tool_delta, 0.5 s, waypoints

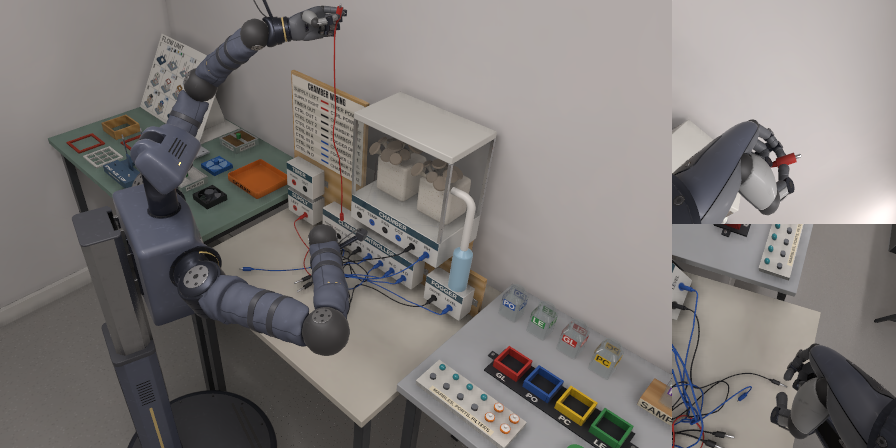R 3 1103 1151, -14 78 61, 38 61 -69, 9, tips 18 30 106, 18 64 108, 7 43 74, -10 40 66, -22 39 60. L 22 455 1408, 85 -17 -51, -51 0 -86, 0, tips 17 -36 105, 19 -57 107, 6 -45 63, -10 -43 56, -22 -42 51. Base. Camera 2133, 1 61 79, 100 -1 0

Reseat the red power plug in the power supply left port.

R500500500500500500501t500501500i500500500m500500500r500500500l501501500 L500500500t504476483i506524481m500500500r500500500l501500500 B500500500
